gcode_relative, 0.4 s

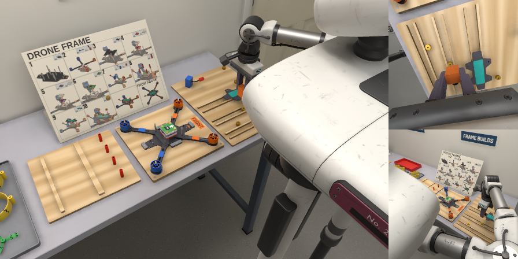R 608 -179 105, 0 0 -100, 100 0 0, 27. Base. Camera -48 486 800, 58 -41 -70, -56 -83 2

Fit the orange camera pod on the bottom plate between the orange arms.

G91 G1 X9.9 Y106.6 Z0.2 A0.6 B-0.4 C0.5 S19.0
